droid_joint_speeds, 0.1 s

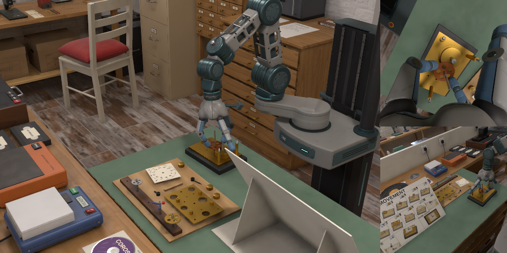R joints 58 -57 4 129 -13 46 16, 437 -88 890, 1 16 -99, 99 -14 -2, 41, tips 0 -30 158, 124 0 139, 0 30 158, -124 0 138. Torso joints 545. Base. Camera 1292 1094 1725, -47 -75 -47, -84 54 -1

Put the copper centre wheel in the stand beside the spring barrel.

[-0.02, 0.05, -0.25, -0.15, -0.11, 0.39, 0.11, 0.75, 0.000, 0.000, 0.000, 0.000, 0.000, 0.000, 0.000, 0.000, 0.000, 0.000, 0.000, 0.000, 0.000, 0.000, 0.000, 0.00]
